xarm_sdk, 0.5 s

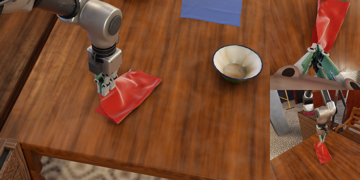R 552 487 845, 0 1 -100, 90 -43 0, 2. Camera 797 -333 1789, -13 65 -75, 98 20 1
arm.set_servo_cartesian([552.0, 487.4, 845.2, -179.7, -0.6, 64.2])
arm.set_gripper_position(12)

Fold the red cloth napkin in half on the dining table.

arm.set_servo_cartesian([624.2, 464.3, 869.3, -179.7, -0.5, 64.2])
arm.set_gripper_position(1)
